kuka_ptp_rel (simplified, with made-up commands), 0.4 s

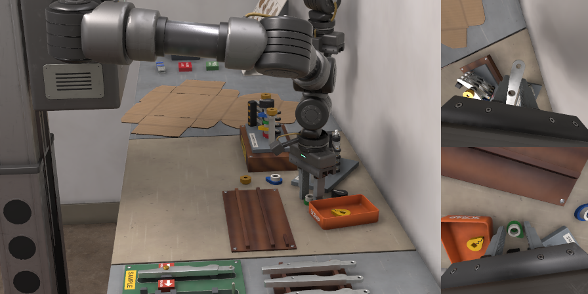R joints 87 12 -117 84 -62 0 135, 538 -124 14, 0 0 -100, -46 89 0, 40. L joints 111 18 -128 79 -63 25 25, 615 231 187, 0 0 -100, 81 -58 0, 23. Torso joints 752. Base. Camera 269 -1597 730, 4 93 -37, 100 -5 -2

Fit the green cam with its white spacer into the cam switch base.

R: PTP_REL {A1 -0.13, A2 -0.01, A3 -0.01, A4 -0.05, A5 0.04, A6 -0.06, A7 -0.03}
R: GRIP(25.8)
L: PTP_REL {A1 -0.01, A2 -0.04, A3 -0.01, A4 -0.06, A5 -0.01, A6 0.03, A7 -0.02}
L: GRIP(13.1)
